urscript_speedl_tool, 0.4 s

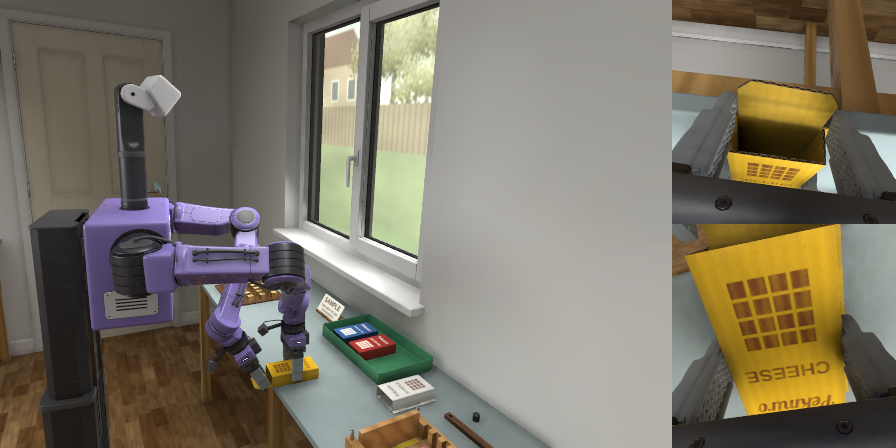R -100 701 1160, 1 100 -2, -39 2 92, 77. L -187 707 1122, 46 87 21, -41 0 91, 69. Base. Camera 1486, 1 22 98, 100 -4 0

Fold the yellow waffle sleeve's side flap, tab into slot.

speedl(in_tool([-0.001, 0.000, 0.008, 0.03, -0.01, 0.01]), a=5) # right
rq_move(49) # right
speedl(in_tool([0.000, 0.000, 0.000, 0.00, 0.00, 0.00]), a=5) # left
rq_move(76) # left
set_base([0.000, 0.000, 0.000])
